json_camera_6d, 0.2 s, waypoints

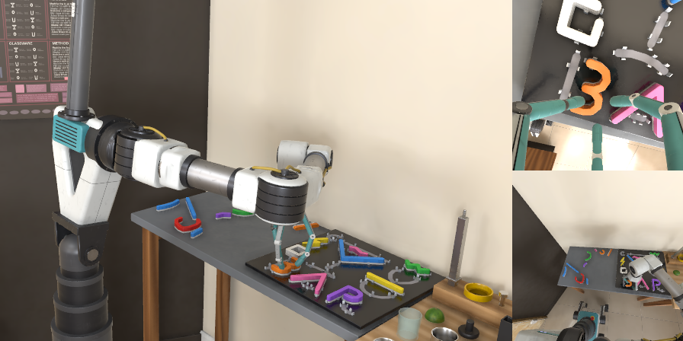R 82 245 1714, -4 97 23, 54 21 -81, 43, tips 0 -28 199, 24 14 199, -24 13 199. Base. Camera 833, 5 -94 -32
{"arm": {"position": [0.082, 0.245, 1.714], "rotation": [0.839, -0.094, 0.536, 0.543, 0.213, -0.812], "gripper": 0.043, "thumb": [0.000, -0.028, 0.199], "index": [0.024, 0.014, 0.199], "middle": [-0.024, 0.013, 0.199]}, "base": [0.000, 0.000, 0.000]}

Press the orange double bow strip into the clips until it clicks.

{"arm": {"position": [0.077, 0.239, 1.726], "rotation": [0.884, -0.098, 0.457, 0.463, 0.321, -0.826], "gripper": 0.043, "thumb": [0.000, -0.029, 0.199], "index": [0.024, 0.014, 0.199], "middle": [-0.024, 0.013, 0.199]}, "base": [0.000, 0.000, 0.000]}
